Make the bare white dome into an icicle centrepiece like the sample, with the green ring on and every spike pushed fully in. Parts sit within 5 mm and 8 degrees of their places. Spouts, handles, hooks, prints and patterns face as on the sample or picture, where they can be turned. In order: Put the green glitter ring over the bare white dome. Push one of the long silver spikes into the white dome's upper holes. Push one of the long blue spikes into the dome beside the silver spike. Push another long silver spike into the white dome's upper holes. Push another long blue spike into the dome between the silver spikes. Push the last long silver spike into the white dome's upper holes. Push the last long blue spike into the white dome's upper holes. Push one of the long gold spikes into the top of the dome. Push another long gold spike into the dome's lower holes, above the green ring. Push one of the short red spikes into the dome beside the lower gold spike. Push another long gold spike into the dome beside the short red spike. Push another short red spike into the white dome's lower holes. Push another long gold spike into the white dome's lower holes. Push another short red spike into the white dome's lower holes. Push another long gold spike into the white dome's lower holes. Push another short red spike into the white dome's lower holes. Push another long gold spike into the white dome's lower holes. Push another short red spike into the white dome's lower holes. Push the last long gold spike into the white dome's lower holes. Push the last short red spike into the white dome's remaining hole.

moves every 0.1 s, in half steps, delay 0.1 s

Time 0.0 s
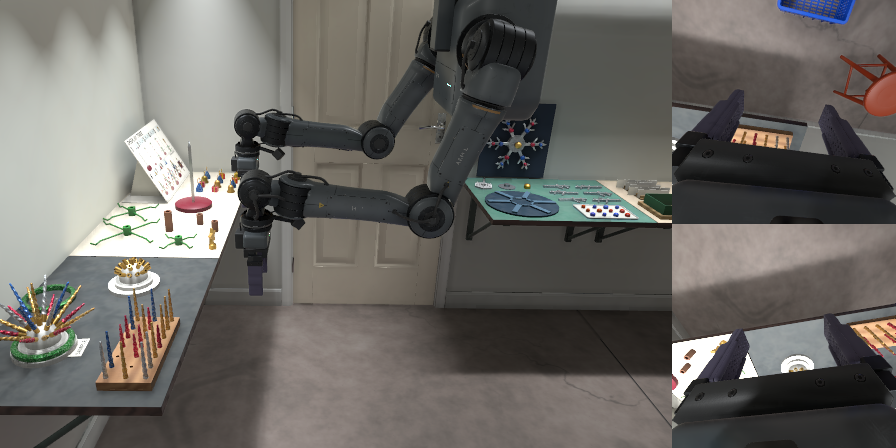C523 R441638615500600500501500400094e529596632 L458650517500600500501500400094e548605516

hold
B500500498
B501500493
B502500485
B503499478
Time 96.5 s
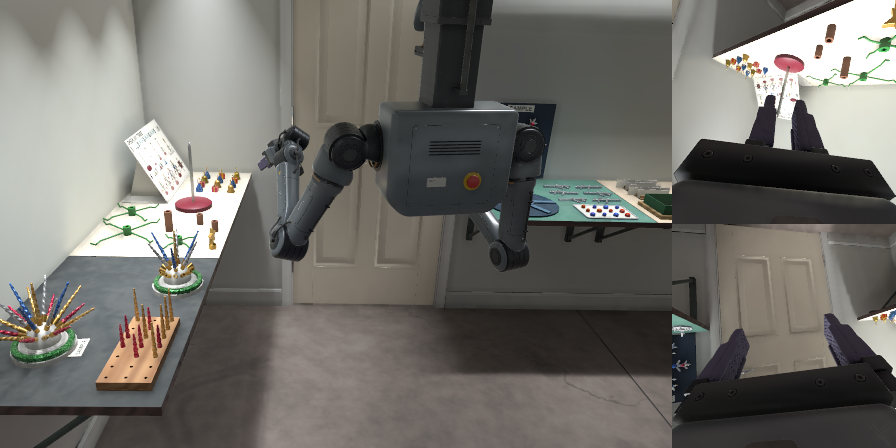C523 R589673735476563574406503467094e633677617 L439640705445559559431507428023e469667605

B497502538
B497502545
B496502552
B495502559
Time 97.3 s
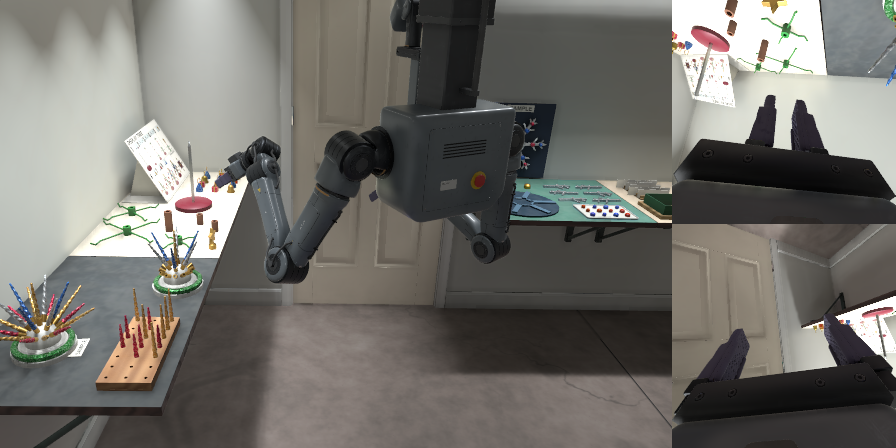C523 R540673729452563562423503437094e621677634 L409640650428559537459507409023e471667567

B494504579
B494504581
B494504581
B494504581
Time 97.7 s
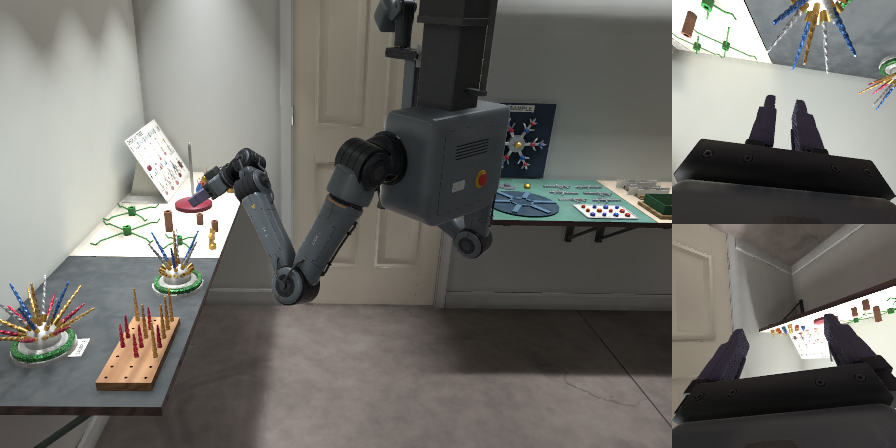C523 R507673715439563548441503420094e609677642 L399640606421559518482507402023e480667540

B494504579
B494504577
B495504573
B495504569
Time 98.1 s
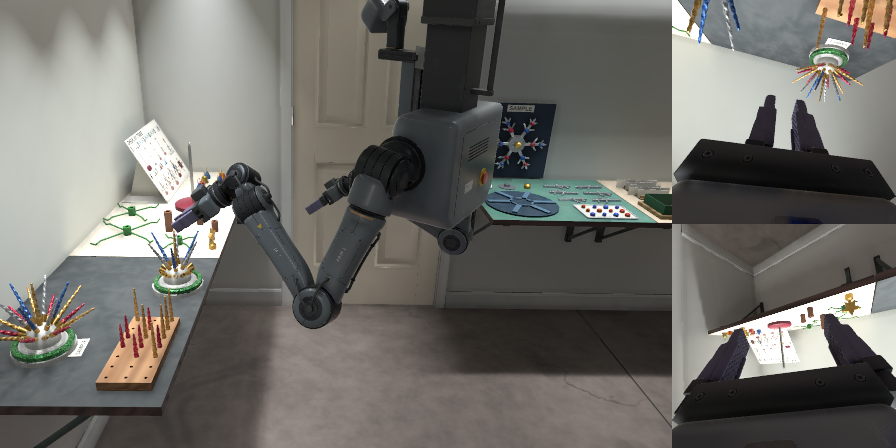C523 R480673694429563532461503408094e596677647 L400640563419559499506507400023e495667518

B495504564
B496504559
B497503552
B497502545
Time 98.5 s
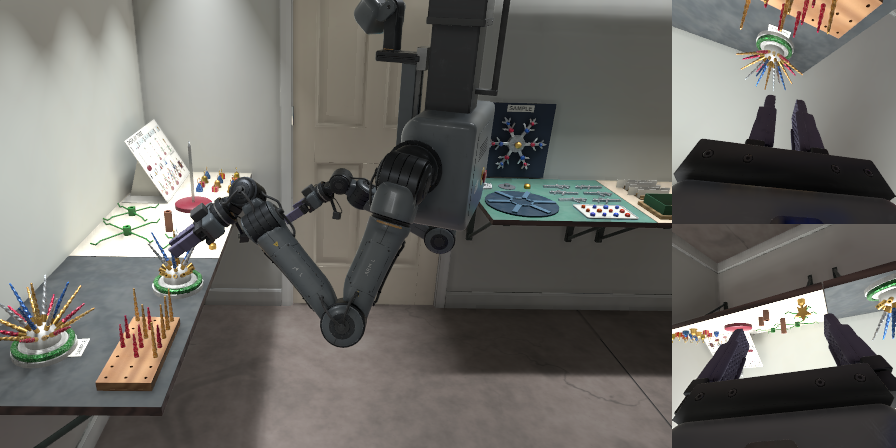C523 R463673673424563519478503402094e585677649 L408640530421559485524507403023e509667503

B497502537
B498502529
B498501521
B499501512
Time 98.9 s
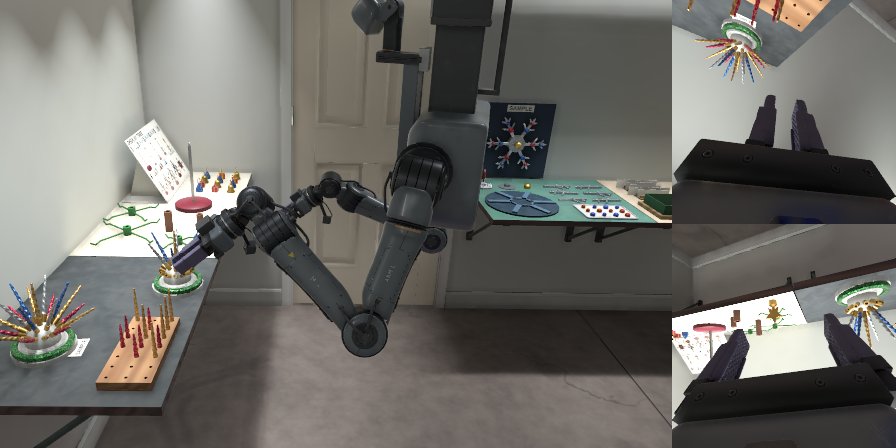C523 R455673662423563512488503401094e580677649 L414640514423559477533507406023e517667497

hold
hold
hold
hold
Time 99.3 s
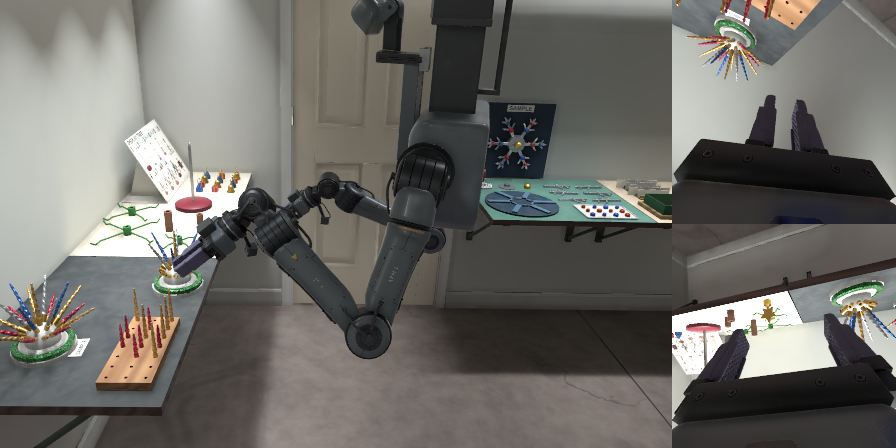C523 R455673661423563511488503401094e579677649 L415640513423559477534507406023e518667496

hold
R486500491500496502460 L495514503499504496500
R471498480503490505460 L489532507500508492500
R452492468507482513460 L483552516501514485500
R437484459510474518500 L482568529502522481500
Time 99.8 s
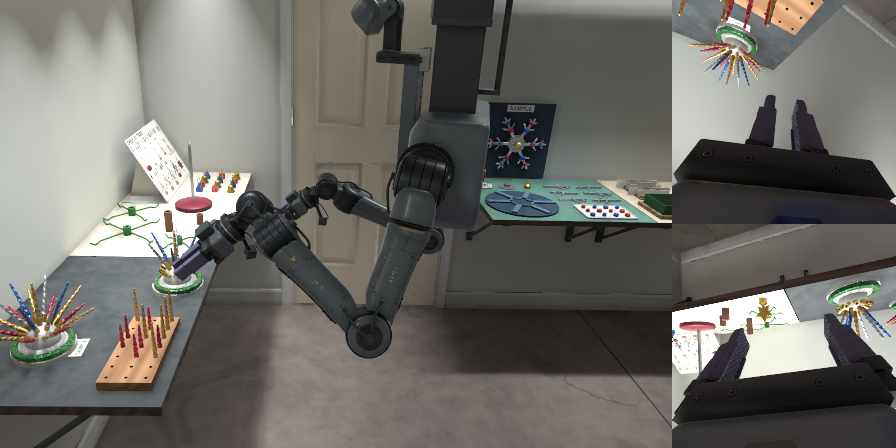C523 R452673659421561509492504400094e577677648 L414644514424562479531506405023e518668499

R424478451510470518460 L481578543501526477500
R414474447510470516460 L479580554499526478500
R410472444509470512470 L474580559499526478500
R409472442506470507500 L473580561499526478500
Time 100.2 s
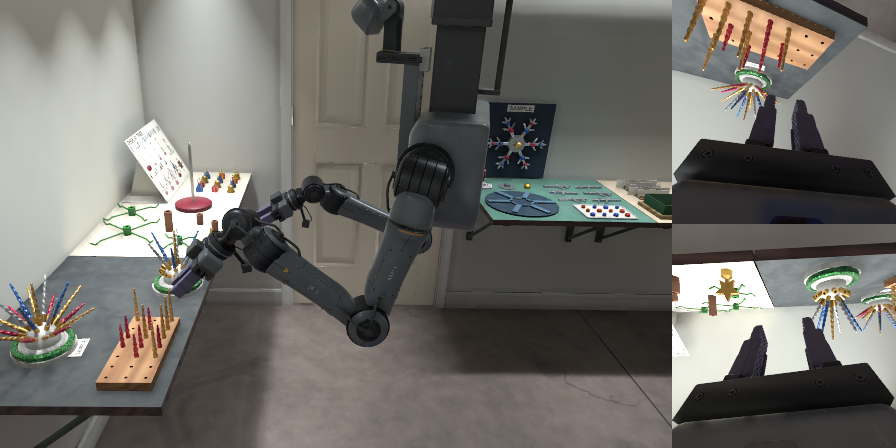C523 R433668648413550494514514402031e561675646 L409662524434575493512502401023e518672520

R408474445503472497500 L469580562497526478500
R408480447502472491500 L464580557498526480500
R408486447499472486500 L459576544498526480500
R414494443498472480500 L458572530498526480500
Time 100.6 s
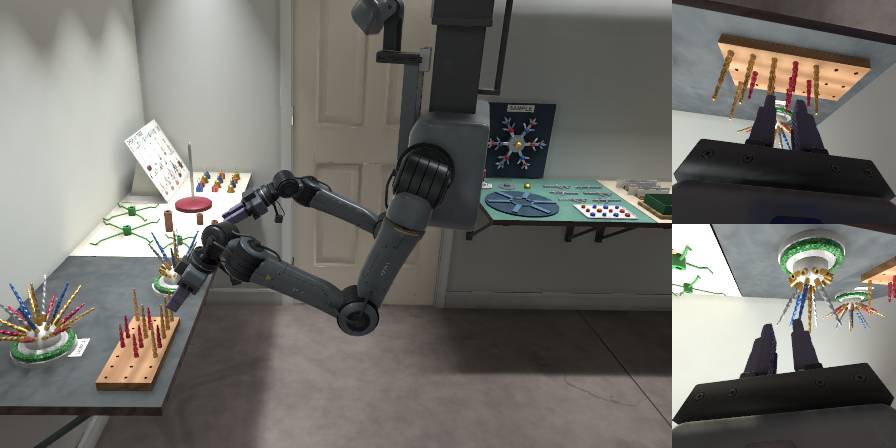C523 R413663636418552477535515408023e535666644 L402680537447584504492500400023e510670527

R418502443499472476500 L461560517498522484500
R424512443499472476500 L469550507499518488500
R433526447499476478500 L482536502500512492500
R440536452500480480500e421404503 L492524502
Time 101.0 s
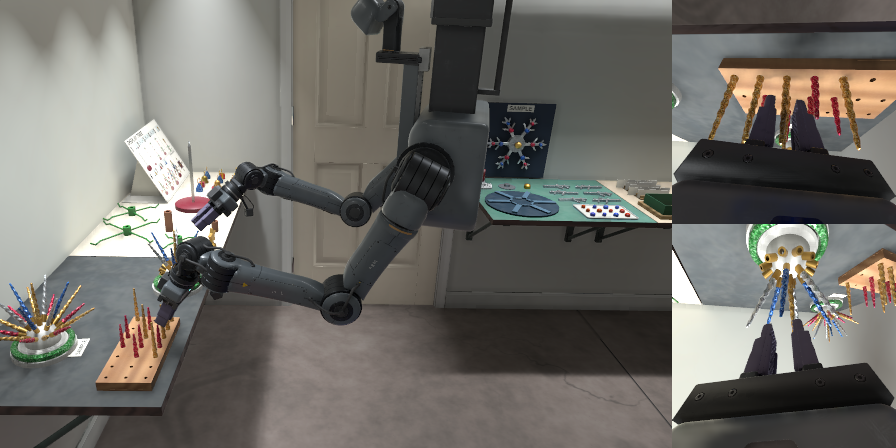C523 R394664624434564460556506417023e512646644 L394693541458590510476500403023e502666529

R452540459499484486500e440414499 L496514501500502498500
R464540467500490492500 L498506498
R473536479
R481528490
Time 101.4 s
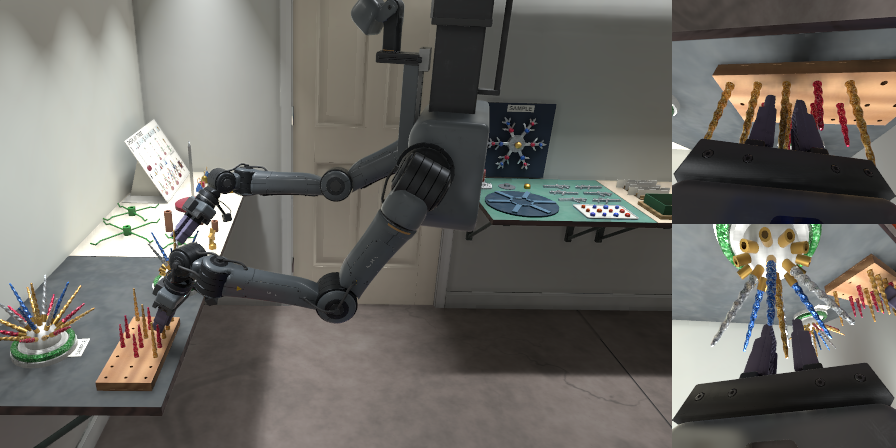C523 R384672615445569453565500424023e501629645 L393695541459591511475500403023e502665529

R491518496
hold
hold
R500502502500500500500
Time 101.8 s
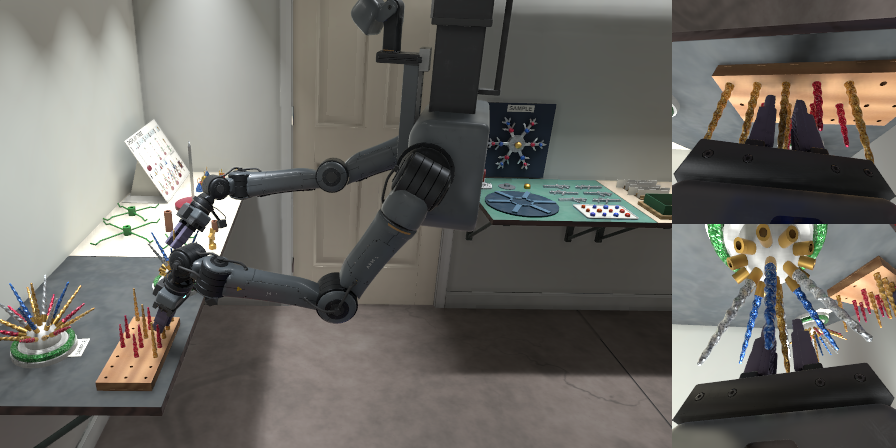C523 R383675614445570454564500423023e500627645 L393695541459591511475500403023e502665529

hold
R500500500500500500477 L500500500500500500477
hold
hold
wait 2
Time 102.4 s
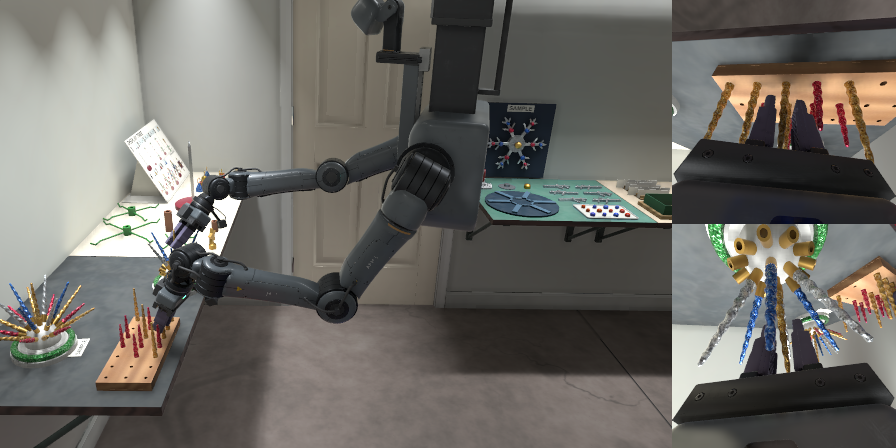C523 R383675614445570454564500424019e500627645 L393695541459591511475500403016e502665529

hold
hold
hold
L500484500
L503468503500500502500
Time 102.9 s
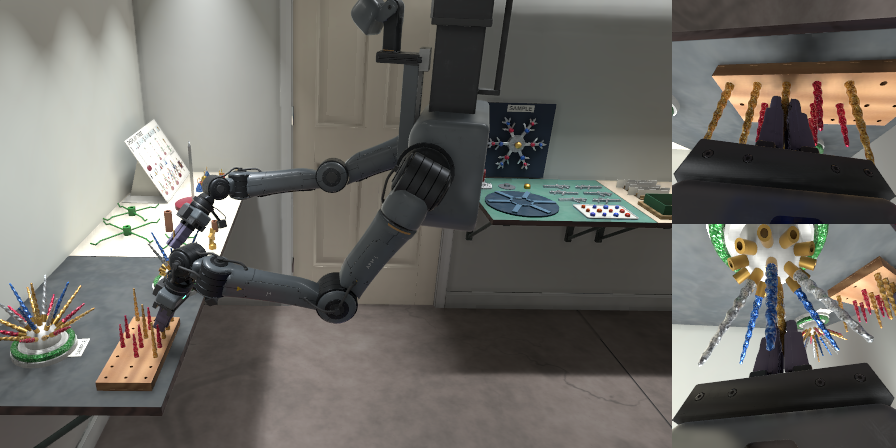C523 R383675614445570454564500424009e500627645 L393695541459591511475500403010e501665529

L515470513504504507500
L530482524507510515500
L542496542509514523500
L543502556510516528500
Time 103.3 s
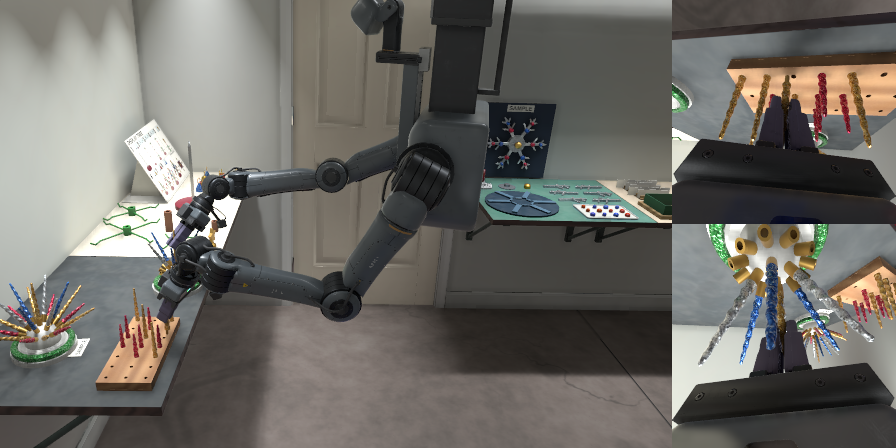C523 R383675614445570454564500424009e500627645 L397689545452586516470502405010e510669534

L540506567509516531500e582532482
L533504577505514534500e577528448
L527504584502514534500e566520430
L523504593500512535500e548510432
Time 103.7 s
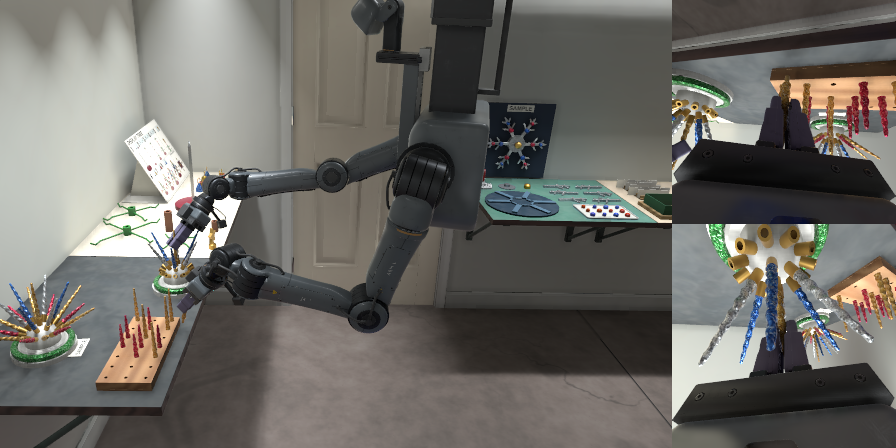C523 R383675614445570454564500424009e500627645 L406690560436572527460498409010e526675525

L518502600498510535500e526502443
L515500603496506536500e507500468
L511498602491502535500e489498498
L507494603489500533500e477498528
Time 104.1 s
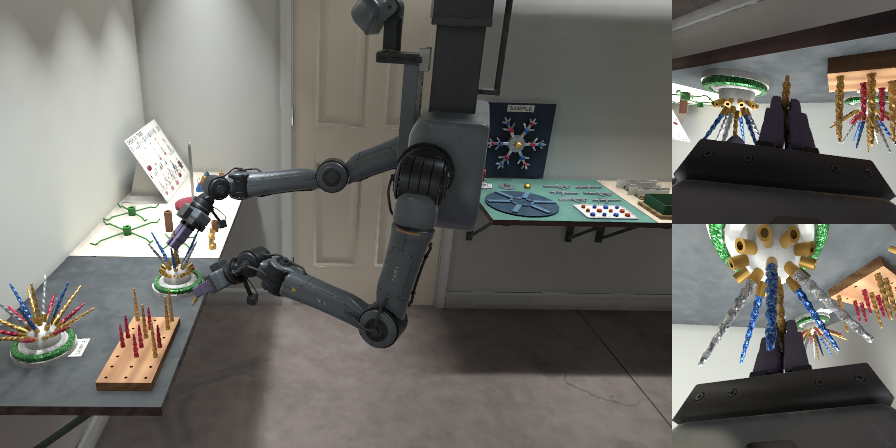C523 R383675614445570454564500423009e500627645 L410691582421554530456484412010e528675518

L502490602487498532500e471496556
L500486600484494530500
L499482595482490529500
L497482587481490527500
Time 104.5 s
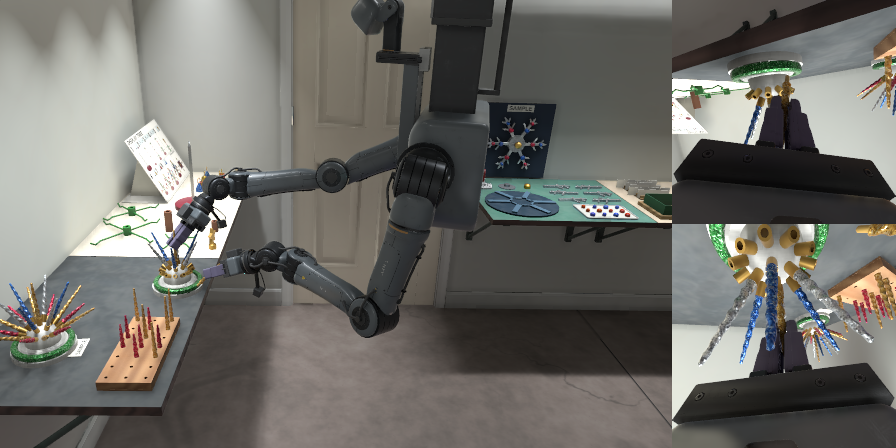C523 R383675614445570454564500424009e500627645 L410688605410536523464465413010e522673533

L496482573482490522500
L496484554485490518500
L493490532490494512500
L491496514494496510500
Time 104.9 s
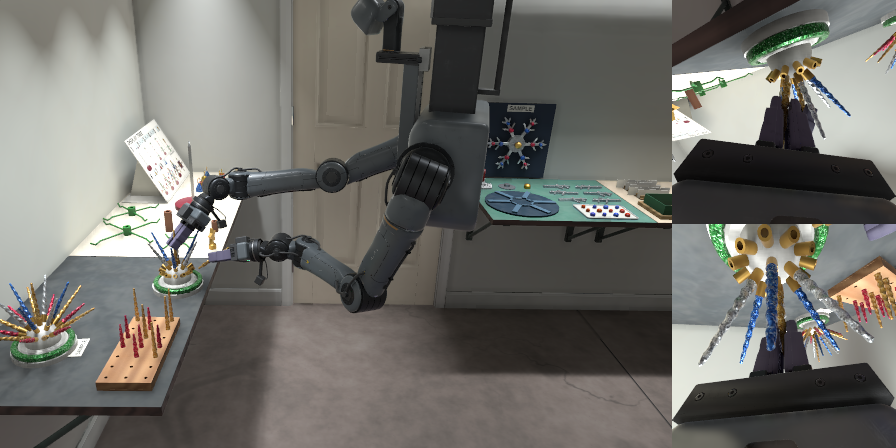C523 R383675614445569454564500424009e500627645 L410684619403523513477450417010e518669549

hold
hold
hold
hold
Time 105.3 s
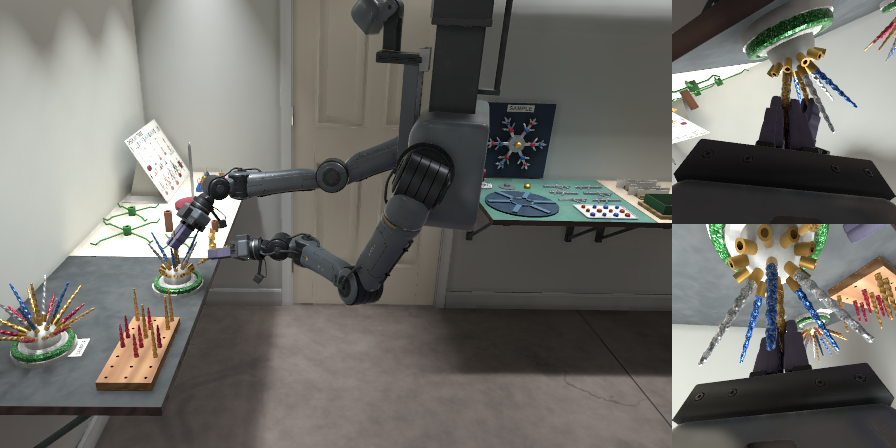C523 R383675614445570454564500424009e500627645 L409684620403520511480448417010e517668550

hold
L500502500
hold
L500502500
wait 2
R502502500 L493504497
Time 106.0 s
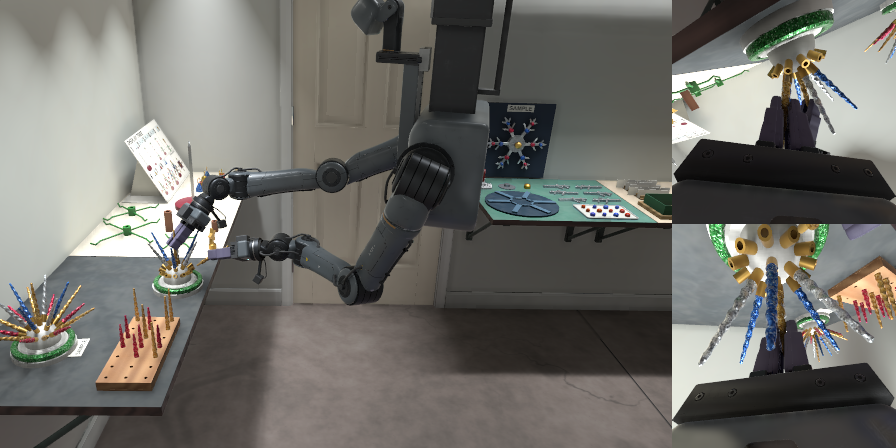C523 R383675614445570454564500424009e500627645 L409684620403520511480448417010e517668550

R502504500 L487508497
L487508497
R502506500 L491508498
R504508499 L493508497
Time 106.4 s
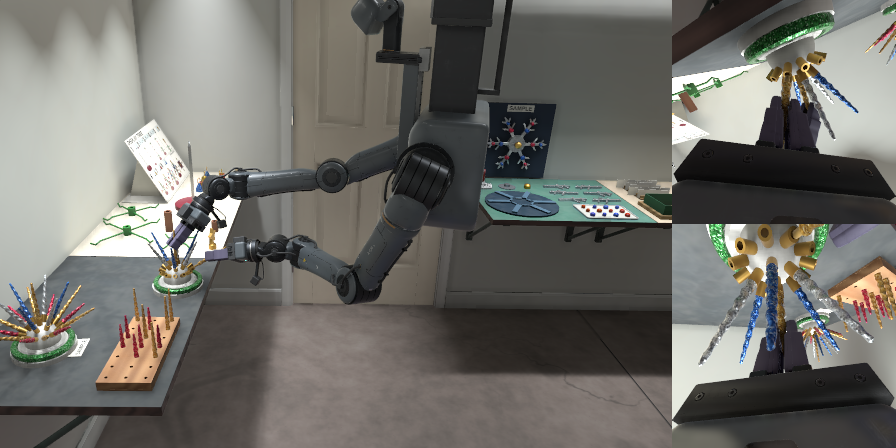C523 R383675614445569454564500424009e500627645 L406686620403520511480448417010e516668551

R504510499500500498500 L493508495
R506516499 L486512493
R508520498 L482516492
R510520498501500496500 L484514491498498498500
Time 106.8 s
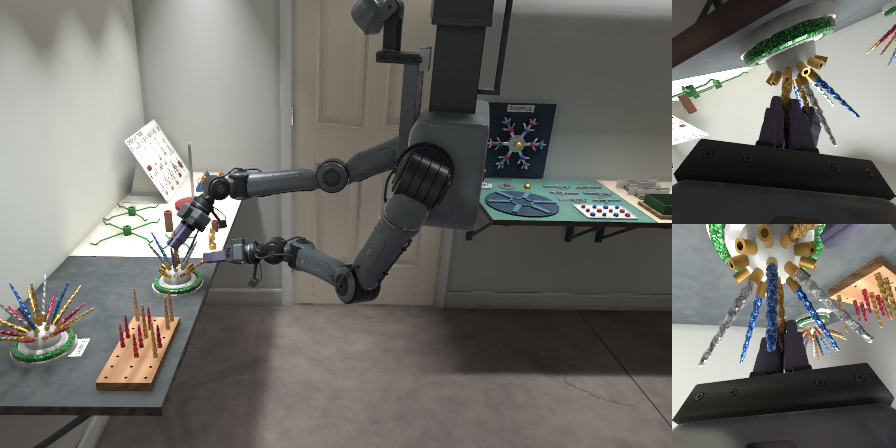C523 R383675614445569454564500424009e500628645 L404687620403520512480448417010e515667551

L488512490
R510522500
hold
hold
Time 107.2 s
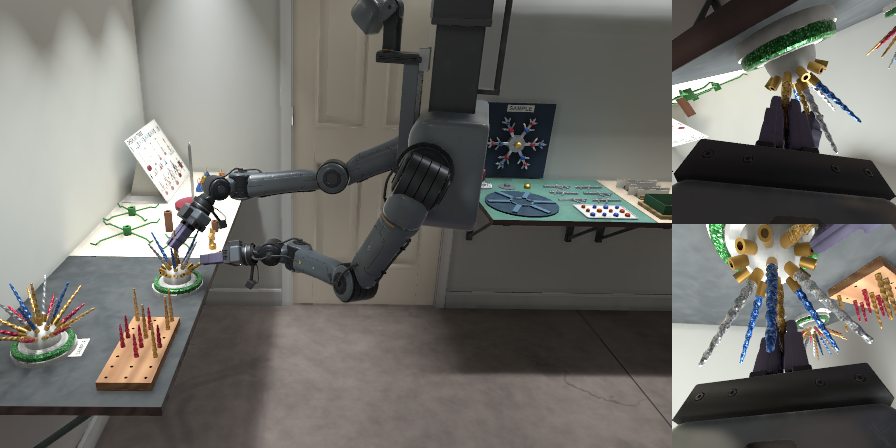C523 R383675614444569454564501424009e501628645 L403688619403520511480448417010e514667551

R506514499501500496500 L497504495500500498513
R504508499 L498502498
R502506500500500498500 L498500498500500500500
hold
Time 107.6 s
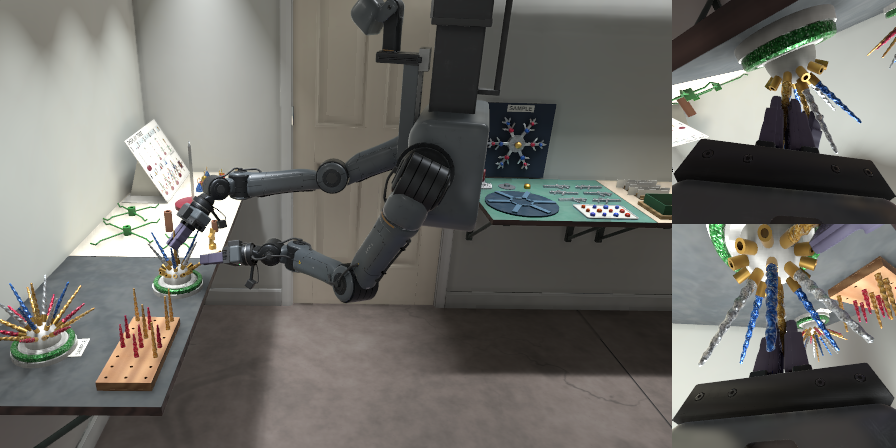C523 R383675614445569454564500424009e500627645 L403688619403520512480448417010e514667551

hold
hold
hold
L500500500
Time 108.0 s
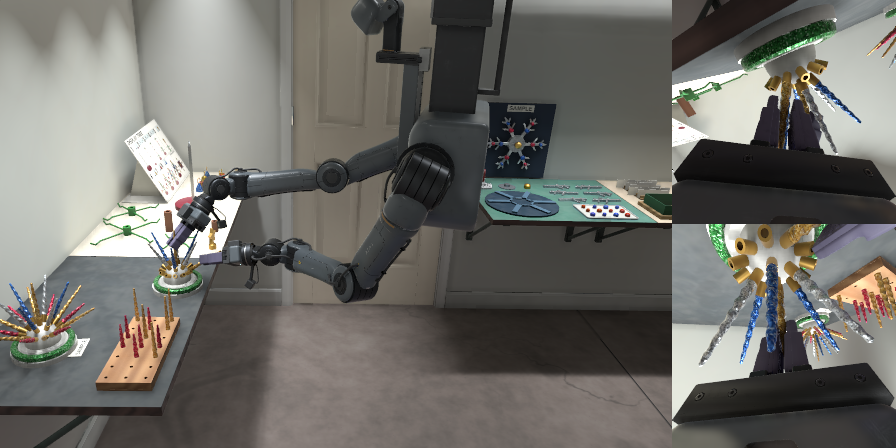C523 R383675614445569454565500424009e500627645 L402688619403520511480448417023e514667551

hold
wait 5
L502500500
hold
hold
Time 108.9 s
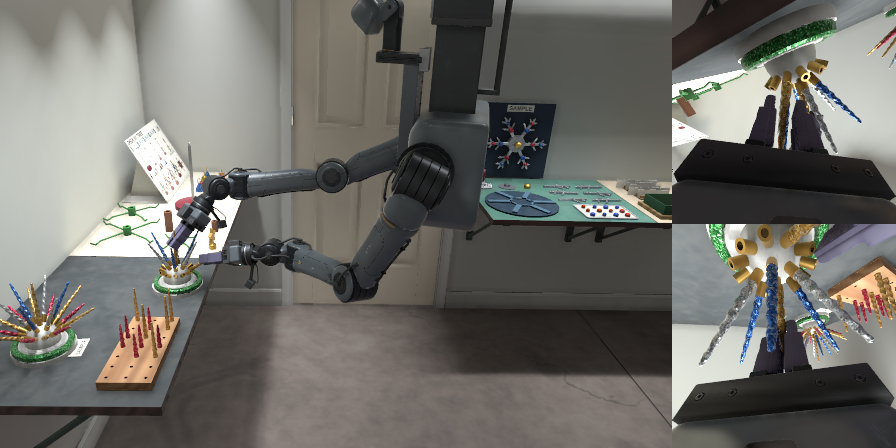C523 R383675614445569454565500424009e500627645 L403688619403520512480448417023e514667551

L518498498
L536496494499500496500
L547502479495506489500
L544508459492510481500
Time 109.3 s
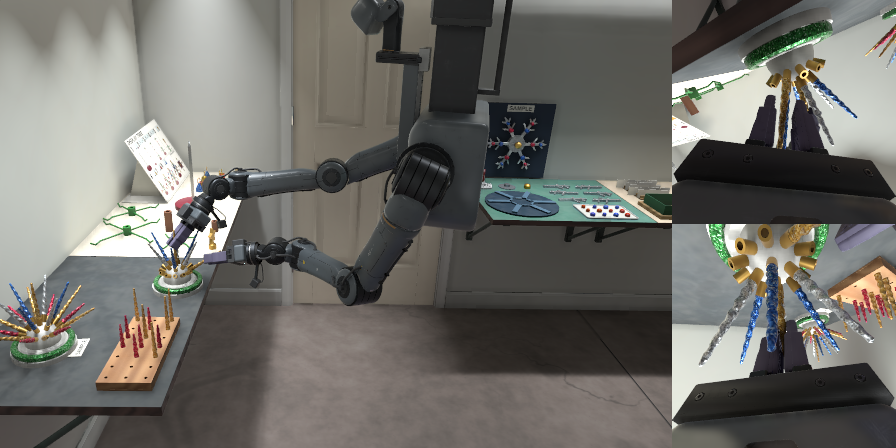C523 R383675614445569453565500424009e500627645 L409688618404524513476448418023e518670547

L528508432488514474500
L511498413486516472500e504514401
L496484400487514476500e496506398
L486474399489512480500
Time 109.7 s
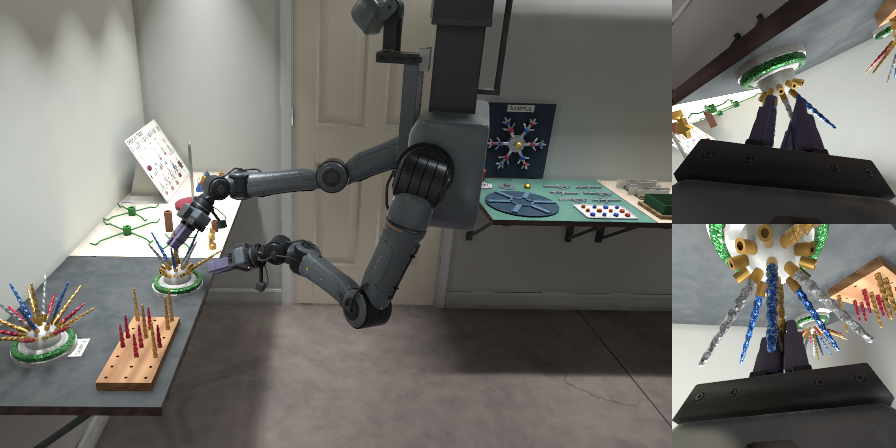C523 R383675614445569454565500424009e500627645 L412687600412543519458446427023e520673526

L480468402494510481500
L478464402494508483500
L475464405495506485500
L471464406497506484500
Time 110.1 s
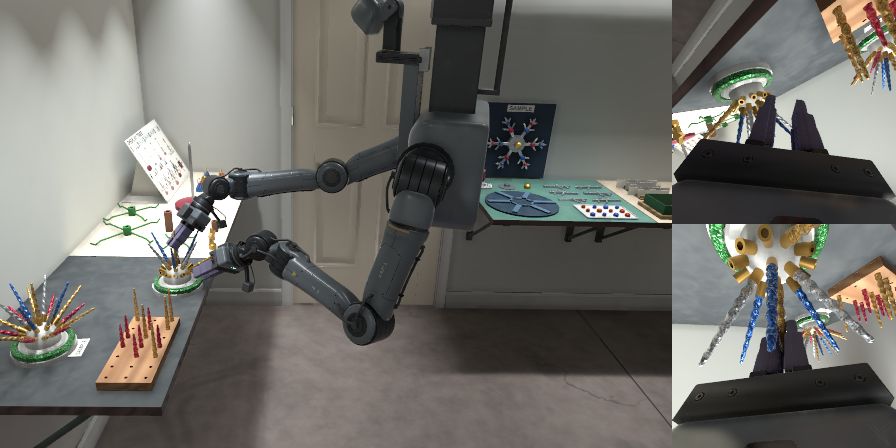C523 R383675614445569454565500424009e500627645 L407679579419555522447449433023e521673514

L468466405498506482500
L468472403498506480500e489502590
L463482400497506476500e460488613
L462496402496506472500e426466611
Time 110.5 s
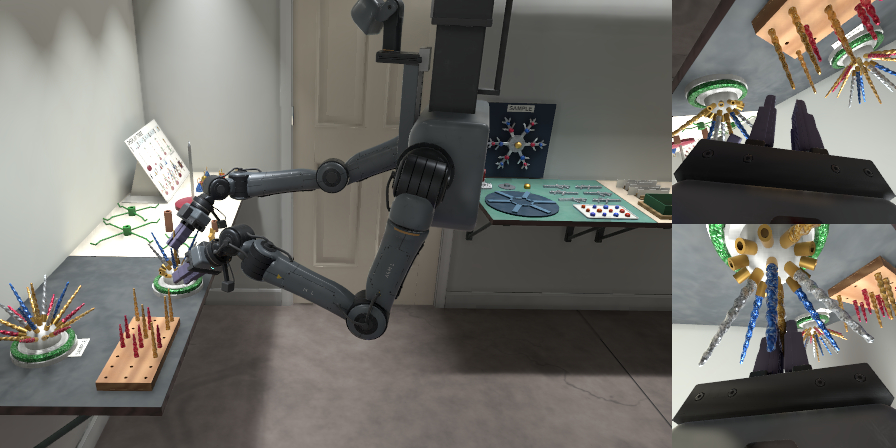C523 R383675614445569454564500424009e500627645 L399673557430567524437456436023e518672531

L459508407497506468500
L458522413496506466500
L459534427496508464500
L464544438496508462500
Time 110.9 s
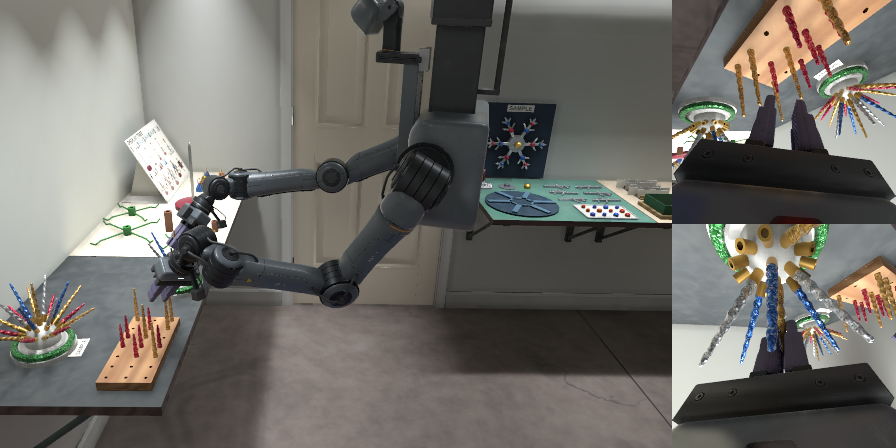C523 R382675614445569453565500424009e500627645 L390678539450583526424472441023e497661541

L471552453496506462500
L478556464496506464500
L483554479495508466500
L490548492495508470500
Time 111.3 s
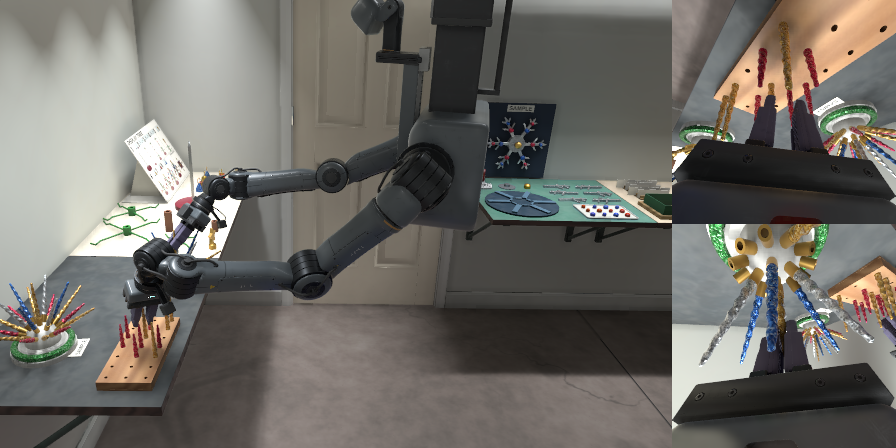C523 R382675614445569454564500424009e500627645 L384689531476594525416493447023e482650530

L496540499498506480500
L498530502498504492500
L501516504
L502506502500500500500
